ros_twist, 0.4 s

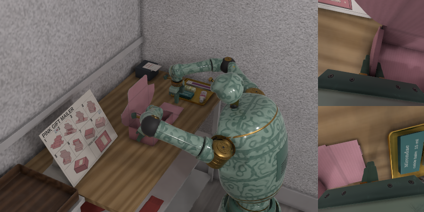R 601 -301 825, 0 -4 -100, 0 -100 4, 0. L 615 102 823, 41 0 -91, 1 -100 0, 9. Base. Camera -323 1626 2276, 39 -72 -57, -88 -48 1

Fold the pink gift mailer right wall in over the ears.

right_twist: {linear: {x: 0.000, y: 0.032, z: 0.001}, angular: {x: 0.25, y: -0.01, z: 0.00}}
right_gripper: {position: 0.000}
left_twist: {linear: {x: 0.000, y: 0.000, z: 0.000}, angular: {x: 0.00, y: 0.00, z: 0.00}}
left_gripper: {position: 0.009}
cmd_vel: {linear: {x: 0.000, y: 0.000}, angular: {z: 0.000}}
